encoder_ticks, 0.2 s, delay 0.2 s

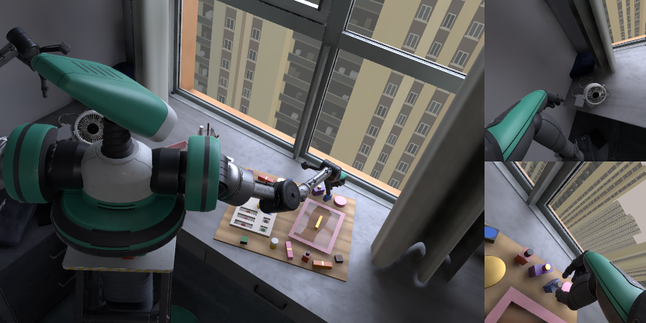R joints 20 50 9 40 42 -41 -18, 413 -742 867, -8 -17 -98, 89 -46 1, 13, tips 15 27 124, 15 66 126, 6 44 74, -10 40 66, -22 40 59. L joints 88 78 -58 124 76 -93 51, 420 301 1268, 0 0 -100, -98 -17 0, 96, tips 15 12 123, 21 -106 124, 4 -106 125, -13 -107 122, -28 -104 102. Torso joints 381. Base. Camera -741 -182 2046, 73 -11 -67, -4 -99 13
2280,2616,2150,2505,2527,1583,1848,13,15,27,124,15,66,126,6,44,74,-10,40,66,-22,40,59,3054,2938,1391,3454,2913,992,2631,96,15,12,123,21,-106,124,4,-106,125,-13,-107,122,-28,-104,102,381,0,0,2048

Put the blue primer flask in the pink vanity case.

2303,2605,2141,2465,2528,1606,1825,13,15,26,124,15,66,126,6,43,74,-10,40,66,-22,40,59,3054,2938,1391,3453,2913,992,2631,96,15,12,123,21,-106,124,4,-106,125,-13,-107,122,-28,-104,102,381,0,0,2048
